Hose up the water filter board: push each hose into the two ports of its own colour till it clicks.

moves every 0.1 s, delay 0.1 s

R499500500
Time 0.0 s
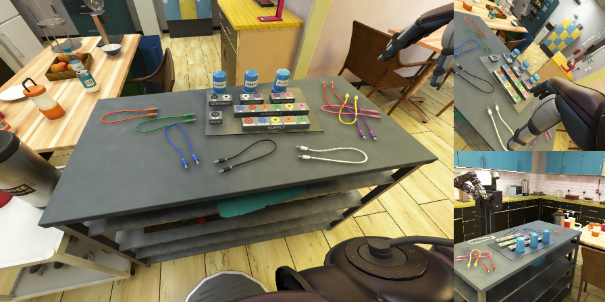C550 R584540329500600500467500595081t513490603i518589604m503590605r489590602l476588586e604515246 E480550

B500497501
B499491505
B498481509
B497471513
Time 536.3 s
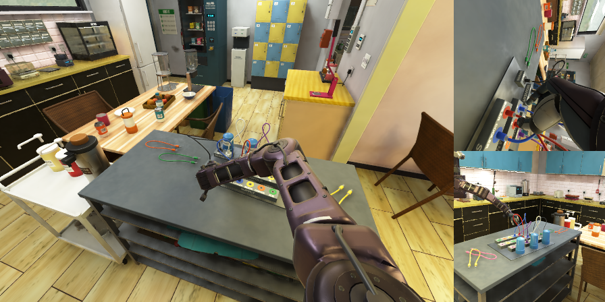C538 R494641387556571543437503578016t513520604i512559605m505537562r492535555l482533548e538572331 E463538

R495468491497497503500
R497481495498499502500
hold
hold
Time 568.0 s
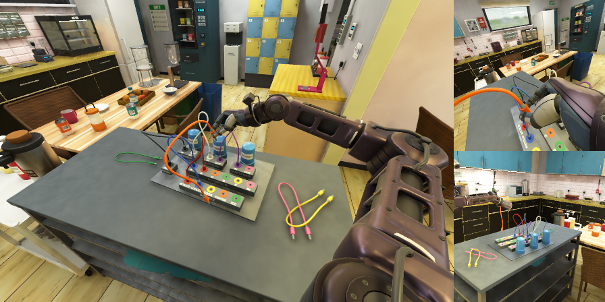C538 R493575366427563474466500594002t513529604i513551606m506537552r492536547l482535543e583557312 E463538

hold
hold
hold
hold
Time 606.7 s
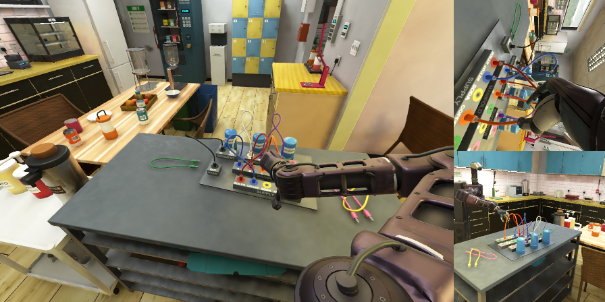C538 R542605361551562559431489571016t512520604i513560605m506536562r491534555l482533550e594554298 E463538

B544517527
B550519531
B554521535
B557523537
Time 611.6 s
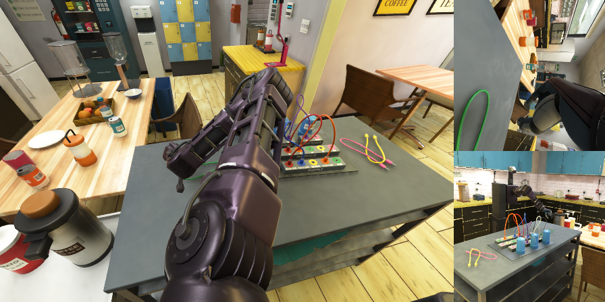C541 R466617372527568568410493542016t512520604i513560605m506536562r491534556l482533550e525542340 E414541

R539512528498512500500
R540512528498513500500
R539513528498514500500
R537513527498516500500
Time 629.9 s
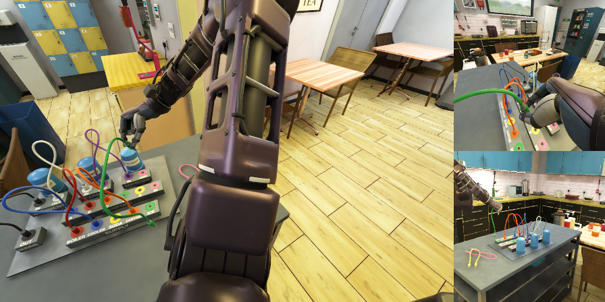C541 R439576341478579442407500536003t513529604i514551605m506538553r491536547l482535542e511503324 E414541

hold
hold
hold
hold
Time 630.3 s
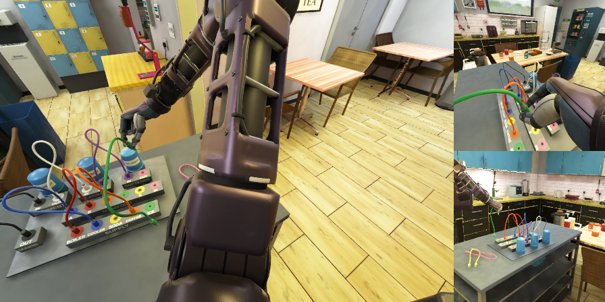C541 R439576341478579442407500536002t513529604i514551605m506538553r491536547l482535542e511503324 E414541

hold
hold
hold
hold
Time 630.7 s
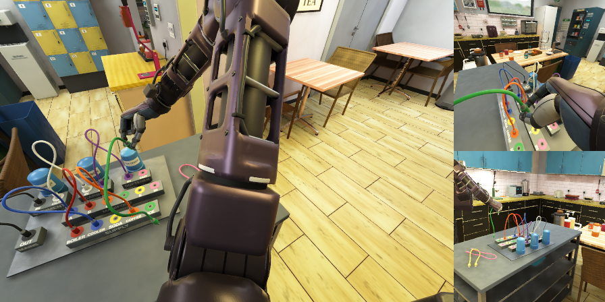C541 R439576341478579442407500536002t513529604i514551605m506538553r491536547l482535542e511503324 E414541

hold
hold
hold
hold
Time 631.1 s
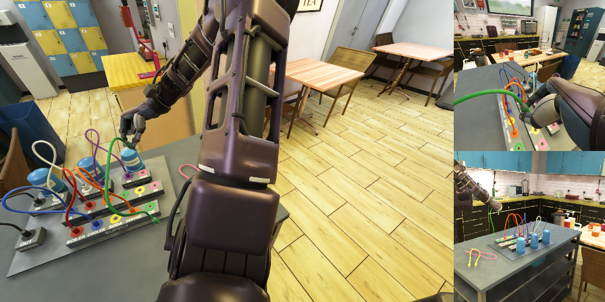C541 R439576341478579442407500536002t513529604i514551605m506538553r491536547l482535542e511503324 E414541

hold
hold
hold
hold
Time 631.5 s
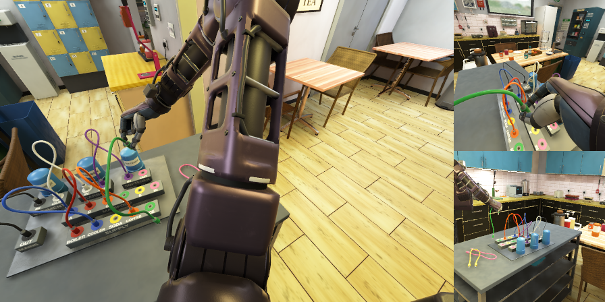C541 R439576341478579442407500536002t513529604i514551605m506538553r491536547l482535542e511503324 E414541

hold
hold
hold
hold
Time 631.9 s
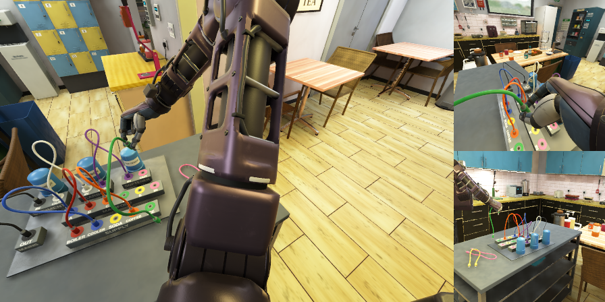C541 R439576341478579442407500536002t513529604i514551605m506538553r491536547l482535542e511503324 E414541

hold
R500496496496500501500
R501495493491500503500
R502505493486500505500
R502517496483500507500
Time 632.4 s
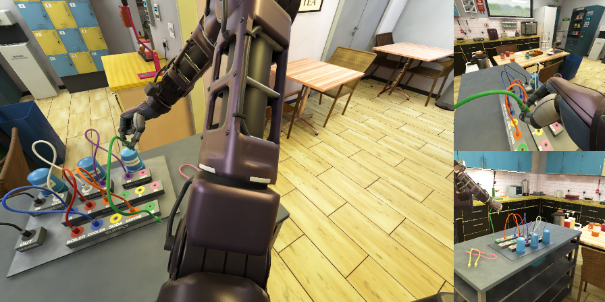C541 R440574340476575438407500536002t513529604i514551605m506538553r491536547l482535542e512504324 E414541

R501524499482500507500
R500526500482500506500t502514495i502486495
R499527500483500506500t502517494i502483494
R498528499485500506500t503519492i503481492
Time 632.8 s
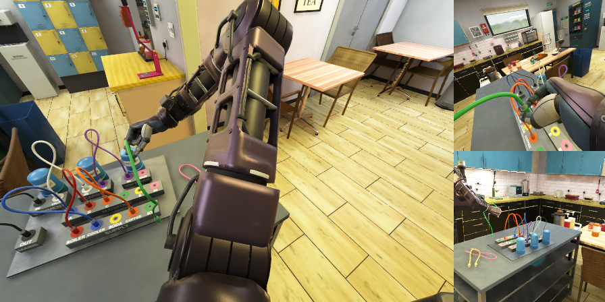C541 R440583339470554421407500536002t513529604i514551605m506538553r491536547l482535542e514518333 E414541

R495534500491500503500t504522491i504478490
R489539502t504524489i504476488
R477538506t506526487i503474486
R465533509t507527487i504474487
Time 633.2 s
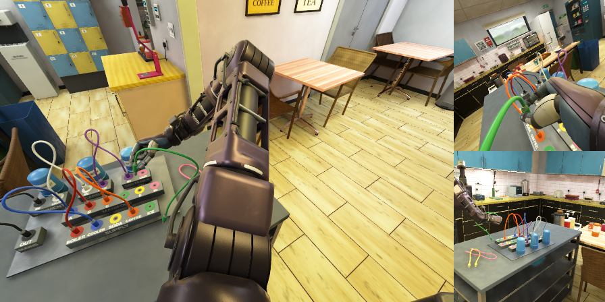C541 R438596339467540414407500536002t511530604i514550605m506538553r491536547l482535542e511533341 E414541

R456527511
R452524512
R457528511
R465534510
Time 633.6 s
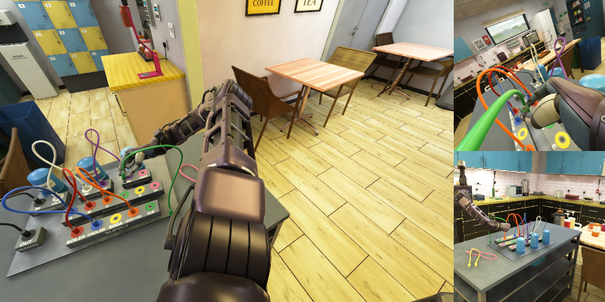C541 R421609344468540414406501535001t511530604i514550605m506538553r491536547l482535542e502554346 E414541

R476536506
R487532502
R495525500
R499516499
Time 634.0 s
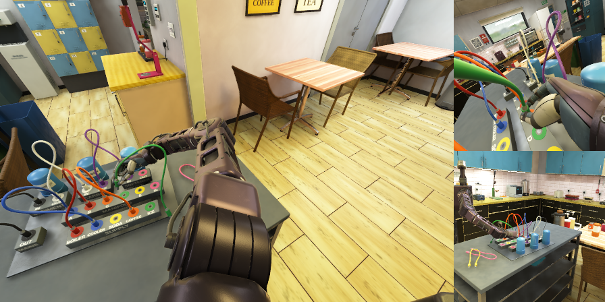C541 R410623347467540414407501536002t512530604i514550605m506538553r491536547l482535542e494575343 E414541

R500507499t506523489i504477489
Rt505516494i502485494
Rt505512496i501488496
hold
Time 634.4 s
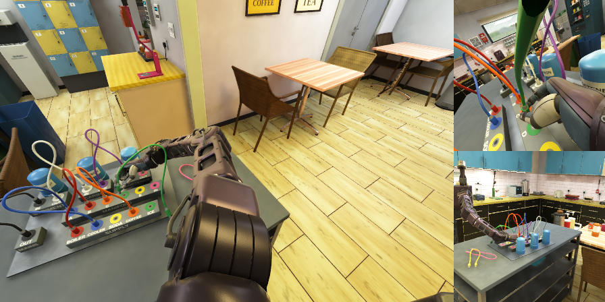C541 R410628348467540415407501536002t513529604i513550605m506538553r491536547l482535542e492579342 E414541

Rt502512496
Rt500512496
R501499499
hold
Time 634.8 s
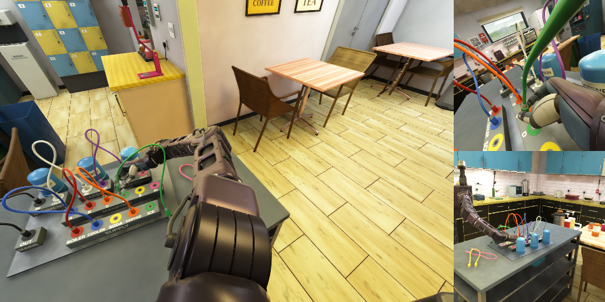C541 R410628348467541415407501536003t515529604i513551605m506538553r491536547l482535542e492579342 E414541

hold
R500499499
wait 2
R501500499501500500500
R501502500503500500500
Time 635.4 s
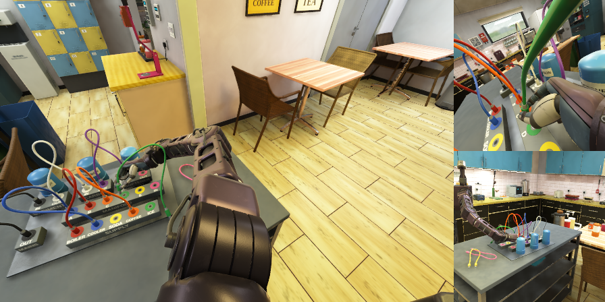C541 R410628348467541415407500536003t514529604i513551605m506538553r491536547l482535542e492579342 E414541

R501503501504500500500
R501504502505500500500
R501504501506500499500t499512496i502487495
R501504500507501499500
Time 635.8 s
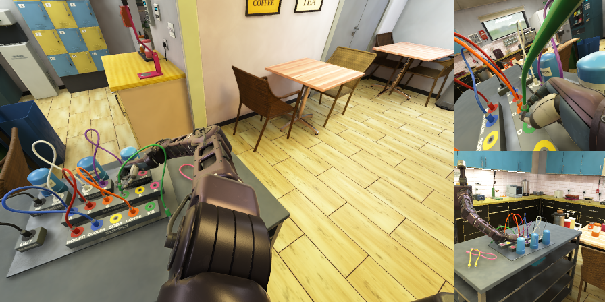C541 R410630349467547418407498536003t514529604i513551605m506538553r491536547l482535542e492579342 E414541

R501502499507501499500
R501501499505500500500
R500502499503500500500
R500503498
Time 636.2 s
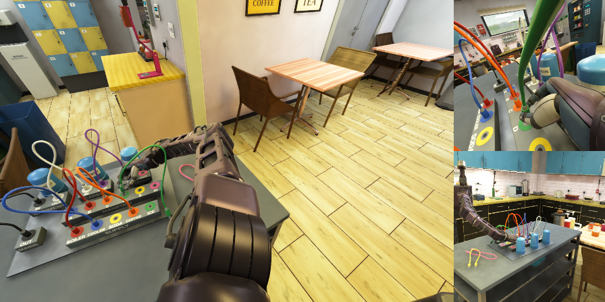C541 R411631349467553422407496536003t512529604i513550605m506538553r491536547l482535542e493577343 E414541

R500503497
R500503497501500499500t502514495i502486495
R500503495506500499500t502517494i503484494
R500503494512500498500t502520492i503481492
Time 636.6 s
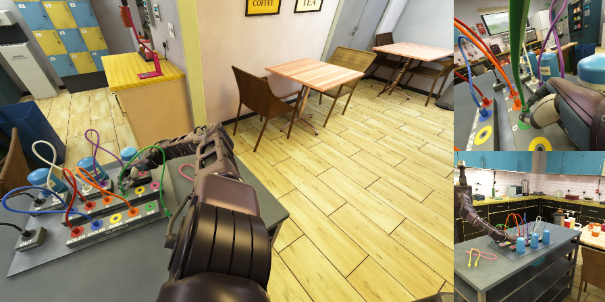C541 R410632349467556424407495537003t513529604i513550605m506538553r491536547l482535542e494576343 E414541

R500503493516500498500t502522491i504479491
R499503493515501498500t502525489i501476488
R499500496510501499500t506521491i496479489
Rt511523490i501477488
